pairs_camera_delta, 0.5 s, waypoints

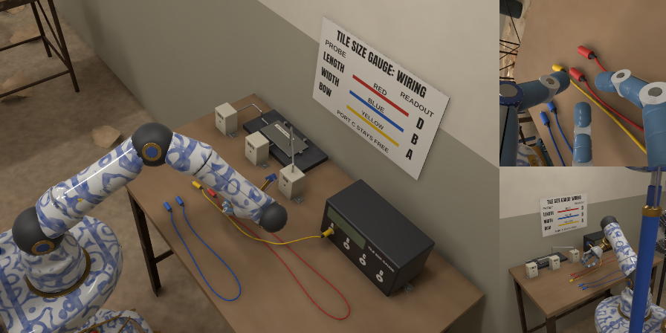R -45 78 1420, -39 -16 91, 25 93 27, 29, tips 0 -22 147, 19 11 146, -19 11 146. Base. Camera 1166, 1 -68 -73

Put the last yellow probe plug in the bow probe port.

position x=-82 y=-26 z=+62 rotation rx=+0.2 ry=-15.1 rz=-16.0 middle middle_x=+0 middle_y=+0 middle_z=+0 | base forward=+0 left=+0 turn_left=+0.0
